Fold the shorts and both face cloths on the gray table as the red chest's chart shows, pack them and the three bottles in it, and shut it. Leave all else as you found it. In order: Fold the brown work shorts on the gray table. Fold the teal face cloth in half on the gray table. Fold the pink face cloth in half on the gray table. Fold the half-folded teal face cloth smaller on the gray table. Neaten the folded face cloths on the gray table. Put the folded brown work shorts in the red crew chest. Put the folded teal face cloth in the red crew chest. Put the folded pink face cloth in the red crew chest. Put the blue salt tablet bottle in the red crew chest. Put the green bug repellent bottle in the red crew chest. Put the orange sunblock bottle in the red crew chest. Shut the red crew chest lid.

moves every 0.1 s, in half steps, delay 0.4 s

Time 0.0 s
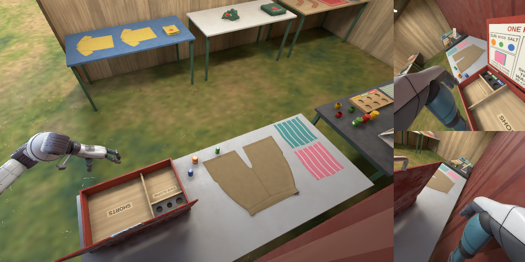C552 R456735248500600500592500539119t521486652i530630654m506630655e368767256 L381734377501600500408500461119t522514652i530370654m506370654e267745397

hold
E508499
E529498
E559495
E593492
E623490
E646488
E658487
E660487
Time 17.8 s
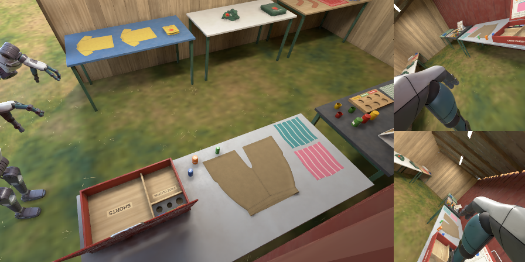C552 R291692419554584500577450540119t521486652i530630654m506630655e208763381 L228734551500600500402500480119t522514652i530370654m506370654e120745592

R481522512498488508500e495468403
R481524502500492510500e491462404
R479528492500496512500e487460405
R479528481497498514500e482454407
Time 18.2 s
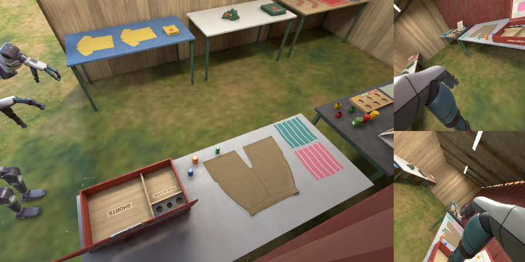C552 R289693426556583505571449549119t521486652i530630654m506630655e208758362 L228734551500600500402500480119t522514652i530370654m506370654e120745591

R479532471497502514500e480452408
R481534461499504516500e476452409
R481538455498506518500e471454412
R482538449498508518500e468454418
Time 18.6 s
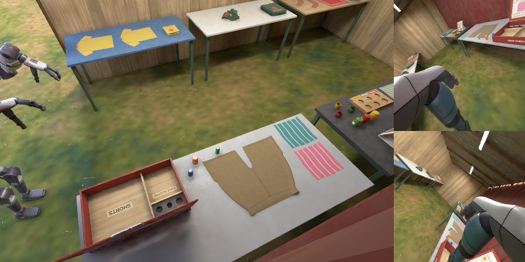C552 R285698426550586505572455553119t521486652i530630654m506630655e206750343 L228734551501600500402500480119t522514652i530370654m506370654e120745592

R480542447498510520500e465456421
R481544443500512520500e464460427
R482544439500514520500e461464431
R482544439502514519500e460466435
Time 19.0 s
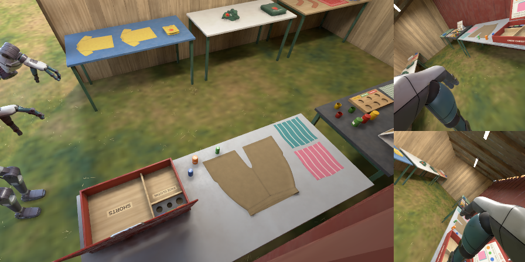C552 R281706418541591501578465551119t521486652i530630654m506630655e200740325 L228734551501600500402501480119t522514652i530370654m506370654e120745592

R482544439502514519500e460470439
R482540439502514519500e460472445
R481536441503514517500e459474449
R481536445503514517500e459478451
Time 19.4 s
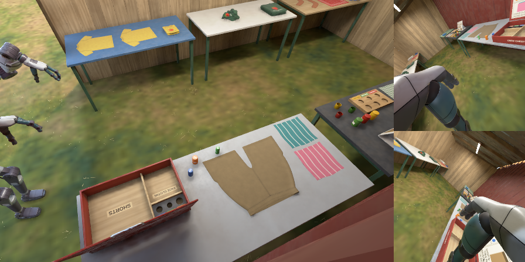C552 R276715406528596497587476544119t521486652i530630654m506630655e192733311 L228734551501600500402500480119t522514652i530370654m506370654e120745592

R480538449503514515500e464484458
R483532454503512515500e468486465
R484530458503512513500e468488467
R485522462504510511500e471488472
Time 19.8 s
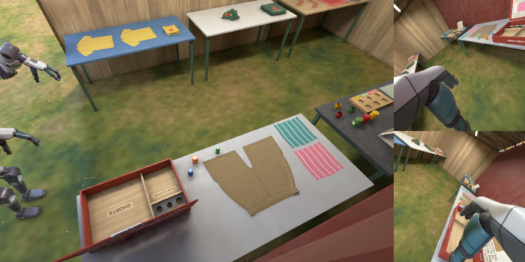C552 R273722396517598497592485536119t521486652i530630654m506630655e186729302 L228734551501600500402501480119t522514652i530370654m506370654e120744591

R484520466502510509500e478490479
R487518475502508509500e481496482
R492512480501506506500e488494489
R495510487501504504500e488496489
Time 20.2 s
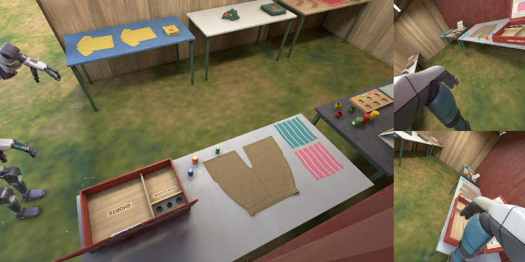C552 R268730385506600499596494526119t521486652i530630654m506630655e177725293 L229734551501600500402501480119t522514652i530370654m506370654e120744591

R498506491
hold
R500500500500500502500
hold
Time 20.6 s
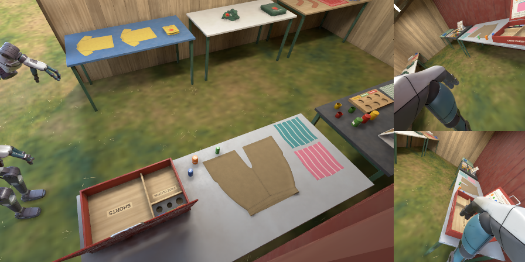C552 R266734380501600500598499521119t521486652i530630654m506630655e174724290 L228734551501600500402500480119t522514652i530370654m506370654e120745591

hold
hold
B501501499
B501502499
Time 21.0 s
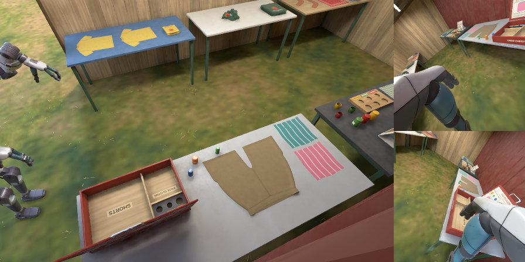C552 R265734379500600500598500520119t521486652i530630654m506630655e174724290 L228734551500600500402500480119t522514652i530370654m506370654e120744591

R500500500 B502504497
B504505496
B505507495
B506508495
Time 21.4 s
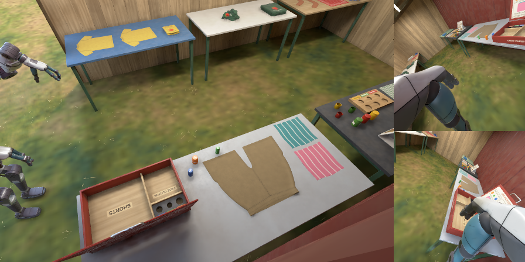C552 R265734379500600500598500520119t521486652i530630654m506630655e174724290 L229734551501600500402500480119t522514652i530370654m506370654e120744592

B507509493
B508511492
B509512490
B511514490
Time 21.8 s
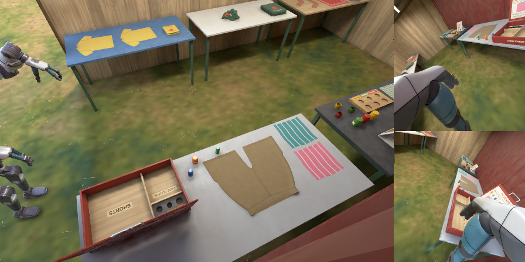C552 R266734380500600500598500519119t521486652i530630654m506630655e173724291 L232734552500600500402500481119t522514652i530370654m506370654e123745594

B512515488
B513517488
B513518486
B514519486
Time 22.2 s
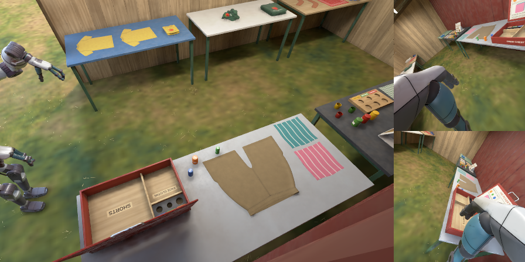C552 R267734380500600500599500517119t521486652i530630654m506630655e172724293 L236734552501600500401500483119t522514652i530370654m506370654e128744597

B516520484
B517522484
B518523482
B519525482
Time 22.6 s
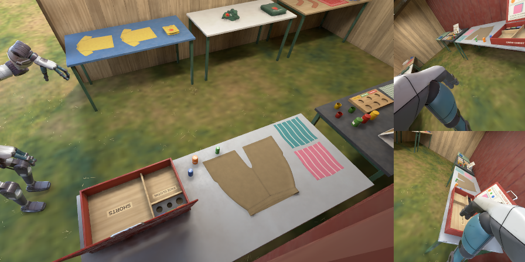C552 R269734381500600500599500513119t521486652i530630654m506630655e171724298 L246734554500600500401500488119t522514652i530370654m506370654e141745604

B520526481
B520527480
B521527478
B522529478
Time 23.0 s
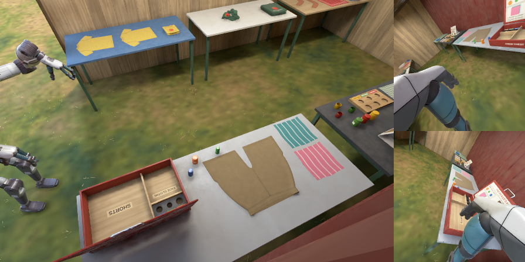C552 R272734381500600500600500508119t521486652i530630654m506630655e170724304 L257734556500600500400500492119t522514652i530370654m506370654e155745610

B523530477
B524531477
B525532475
B526533475
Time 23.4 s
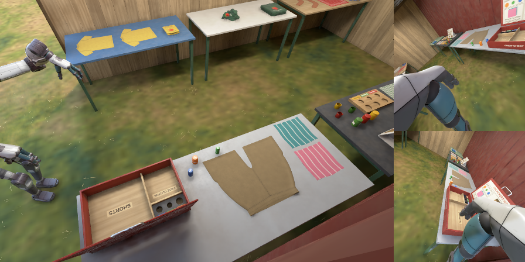C552 R274734382500600500600500503119t521486652i530630654m506630655e169724309 L269734557500600500400500498119t522514652i530370654m506370654e167744616

B527534474
B527535474
B528536473
B529537472
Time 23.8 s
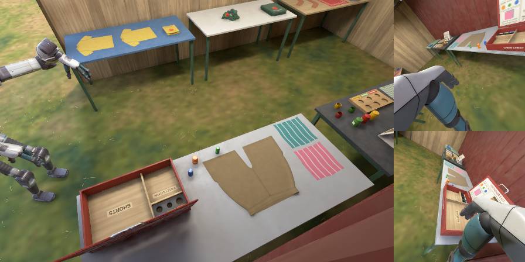C552 R279734382500600500600500495119t521486652i530630654m506630655e168724319 L287734557500600500400500505119t522514652i530370654m506370654e192744625

B529537471
B530538471
B530539471
B531539470
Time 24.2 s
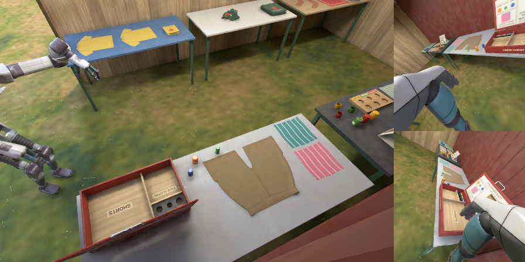C552 R283734383500600500599500487119t521486652i530630654m506630655e168724328 L304734557500600500401500513119t522514652i530370654m506370654e215744631

B531540469
B532540469
B532541469
B533541469
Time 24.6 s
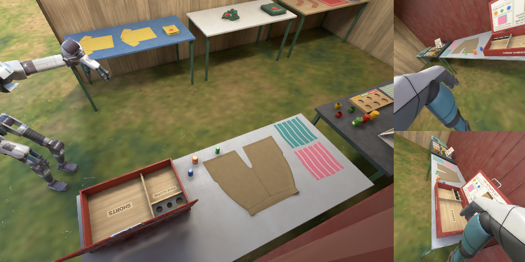C552 R288734383500600500598500479119t521486652i530630654m506630655e168724338 L323734554500600500402500521119t522514652i530370654m506370654e241744636

B533542468
B533542468
B533543467
B534543467
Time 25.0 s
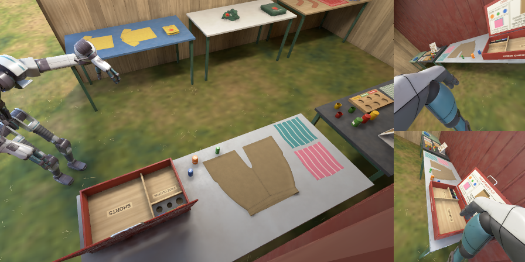C552 R293734382500600500596500470119t521486652i530630654m506630655e169724348 L343734550500600500405500530119t522514652i530370654m506370654e268744638

B534543467
B534543467
B534543467
B534543467
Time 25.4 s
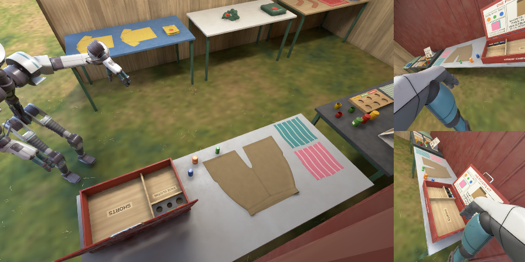C552 R298734381500600500592500462119t521486652i530630654m506630655e172724359 L364734543500600500408500539119t522514652i530370654m506370654e297744638

B534543467
B534543467
B534543467
B534543467
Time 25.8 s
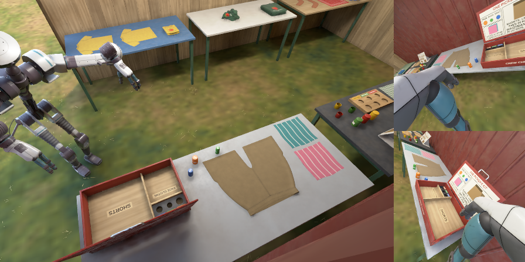C552 R303734380500600500588500453119t521486652i530630654m506630655e175724369 L384734535500600500412500547119t522514652i530370654m506370654e326744636

B534543467
B533543468
B533542468
B533542468
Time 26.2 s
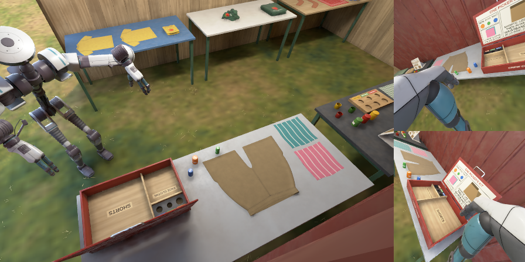C552 R307734378500600500584500445119t521486652i530630654m506630655e179724379 L403734525500600500417500555119t522514652i530370654m506370654e355744630

B533541468
B532541469
B532540469
B531540469
